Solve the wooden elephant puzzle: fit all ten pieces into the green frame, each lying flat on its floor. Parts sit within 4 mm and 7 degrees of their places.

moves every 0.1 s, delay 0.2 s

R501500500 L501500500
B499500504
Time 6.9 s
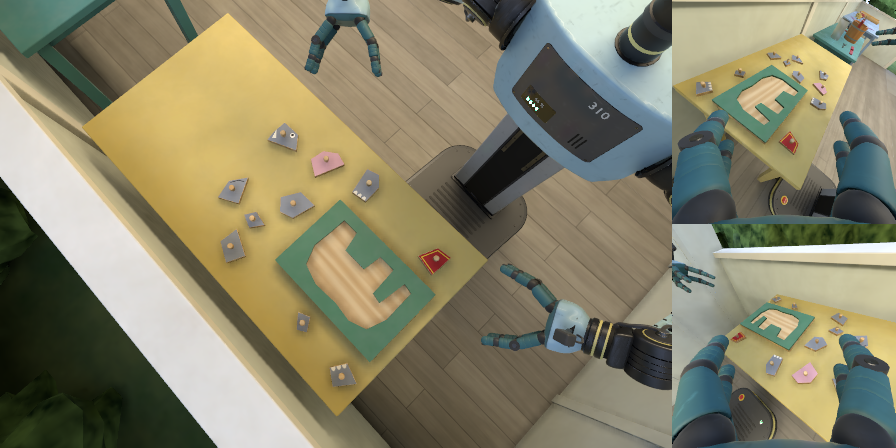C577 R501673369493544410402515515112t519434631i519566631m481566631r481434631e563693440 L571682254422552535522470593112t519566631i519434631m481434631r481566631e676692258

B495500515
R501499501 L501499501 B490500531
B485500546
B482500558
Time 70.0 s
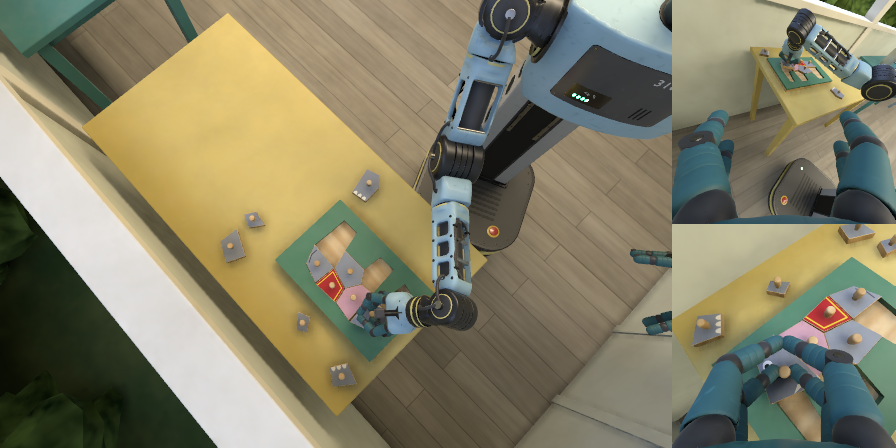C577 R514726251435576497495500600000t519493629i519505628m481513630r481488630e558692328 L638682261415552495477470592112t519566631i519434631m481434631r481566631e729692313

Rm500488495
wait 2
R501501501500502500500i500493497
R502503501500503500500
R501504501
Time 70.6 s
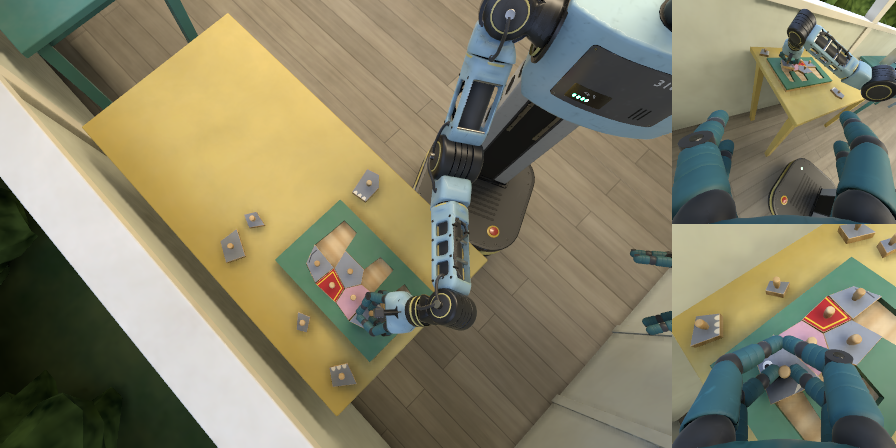C577 R514726251435576497495500600000t519493629i519505628m481513630r481488630e558692328 L638682261415552495477470592112t519566631i519434631m481434631r481566631e729692313

R500504501
R499503502
R498501503t500504498r500511495
R497500504
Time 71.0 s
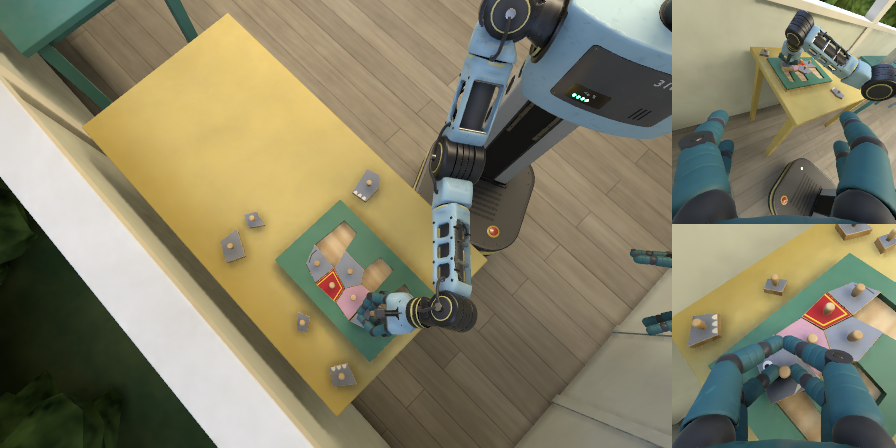C577 R514728251435576498497500600000t519493629i519505629m481513630r481488630e559691328 L638682261415552495477470592112t519566631i519434631m481434631r481566631e729692313

R496500504
R497502504
R499503502t500505498i500492496r500512495
R501505501m500487495
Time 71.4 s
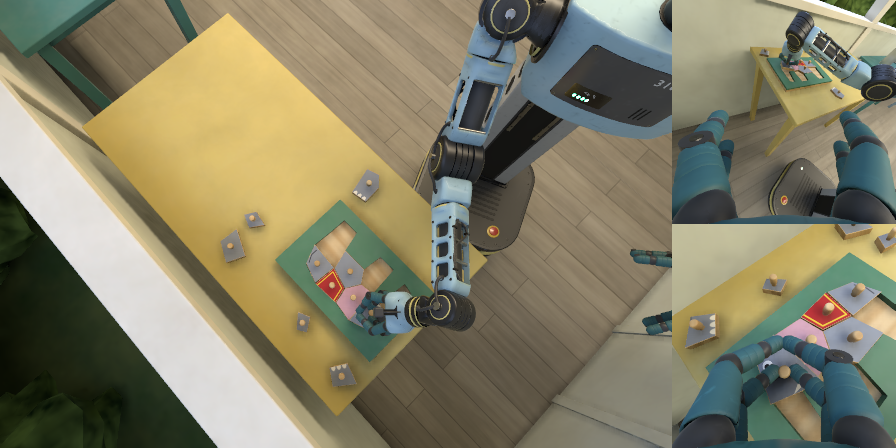C577 R513728251435576498498500600000t519493629i519505629m481512630r481488630e558692328 L638682261415552495477470592112t519566631i519434631m481434631r481566631e729692313

R502505499
R501505499
R500504500
hold
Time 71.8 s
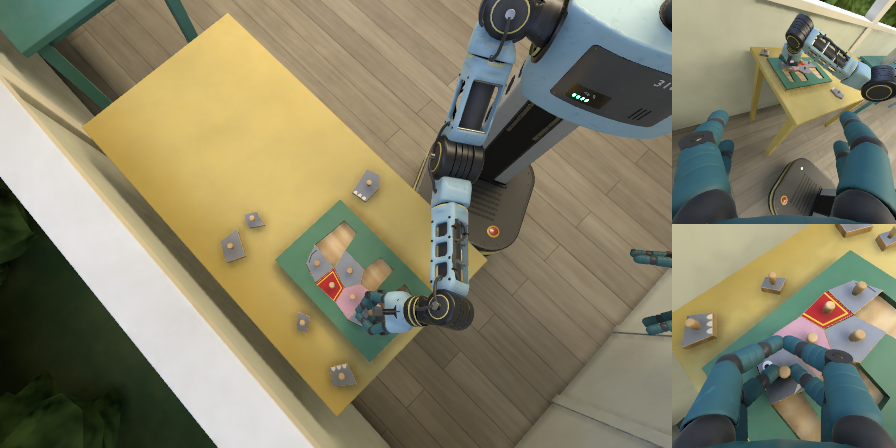C577 R514730251435576499498500600000t519493629i519505629m481512630r481488630e559692328 L638682261415552495477470592112t519566631i519434631m481434631r481566631e729692313

Ri500493496m500488494
Rm500488495
hold
Rm500488495
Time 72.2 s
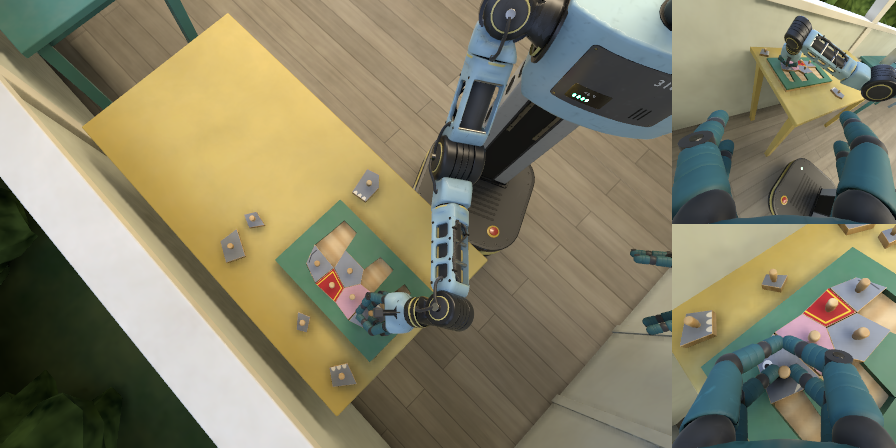C577 R514730251435576498497500600000t519493629i519505629m481512630r481488630e559692328 L638682261415552495477470592112t519566631i519434631m481434631r481566631e729692313

Ri500492497r500513495
Rt500504498i500494497m500489495r500511495
R500500501t500498500i500501500m500496498r500504498
Rt500491502i500510502m500503500r500497500
Rt500489502i500513503m500506501r500494501
Ri500511502m500506501r500494501
hold
Rm500502500
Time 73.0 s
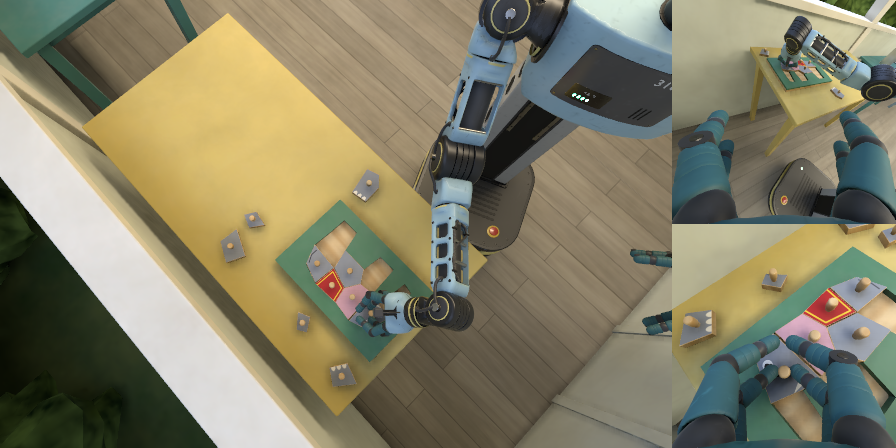C577 R514731251435576498498500600014t519484631i519514631m481516631r481484630e559692328 L638682261415552495477470592112t519566631i519434631m481434631r481566631e729692313

Rr500499500
R499496502
R499491502
R499485502t500491500i500509500m500508500r500492500
R500478501
